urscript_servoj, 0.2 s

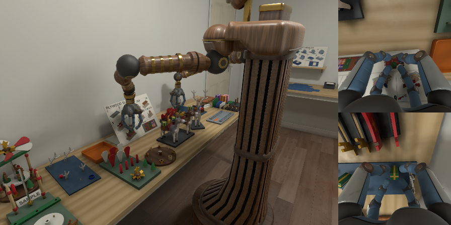R joints 48 80 -108 85 81 -71 87, 730 -315 64, 0 1 -100, 69 -72 -1, 44, tips 0 -31 179, 32 0 179, 0 32 179, -32 0 179. L joints 60 92 -117 105 85 -64 -4, 628 373 112, -1 0 -100, -65 76 0, 34, tips 0 27 178, 27 0 179, 0 -26 178, -26 0 179. Torso joints 386. Base. Camera -379 1232 711, 58 -73 -35, -79 -61 -2
servoj([0.8337, 1.3889, -1.8895, 1.4843, 1.4108, -1.2351, 1.5133]) # right
rq_move(198) # right
set_thumb([0.000, -0.031, 0.179]) # right
set_index([0.032, 0.000, 0.179]) # right
set_middle([0.000, 0.032, 0.179]) # right
set_ring([-0.032, 0.000, 0.179]) # right
servoj([1.0416, 1.6125, -2.0352, 1.8304, 1.4916, -1.1132, -0.0723]) # left
rq_move(211) # left
set_thumb([0.000, 0.027, 0.178]) # left
set_index([0.027, 0.000, 0.179]) # left
set_middle([0.000, -0.026, 0.178]) # left
set_ring([-0.026, 0.000, 0.179]) # left
set_torso([0.386])
set_base([0.000, 0.000, 0.0000])

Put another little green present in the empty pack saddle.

servoj([0.8330, 1.3887, -1.8891, 1.4842, 1.4108, -1.2354, 1.5146]) # right
set_index([0.027, 0.000, 0.178]) # left
set_middle([0.000, -0.027, 0.179]) # left
set_base([0.000, 0.000, -0.0003])
